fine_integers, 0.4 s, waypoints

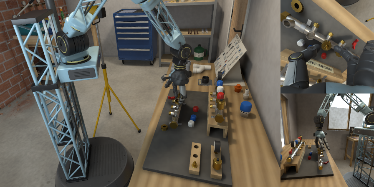R 601 -201 128, 0 4 -100, -8 100 4, 42, tips 0 -34 176, 30 121 160, 0 31 178, -30 125 157. Base. Camera 303 -1137 733, 8 86 -51, 99 -13 -7
60140,-20079,12758,1328,-31366,-654,4237,0,-3417,17578,3035,12144,15991,0,3150,17795,-3034,12467,15664,0,0,0

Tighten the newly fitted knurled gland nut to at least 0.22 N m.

60073,-20172,12688,13616,-28036,-616,4197,0,-3426,17568,3034,12491,15653,0,3160,17789,-3034,12429,15707,5,0,2
